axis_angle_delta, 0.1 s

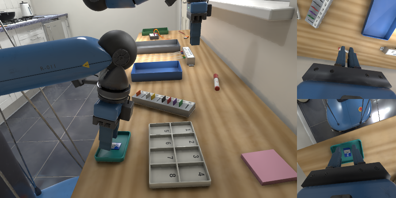R 361 -95 28, -24 3 -97, 14 99 0, 34. L 621 234 180, 0 0 -100, 0 100 0, 13. Camera 492 -468 337, -6 88 -48, 100 3 -6

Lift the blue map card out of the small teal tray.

right position: 0.0 0.0 -0.8
left position: 0.0 0.0 0.0; rotation: -0.06 -1.00 0.02 0.1
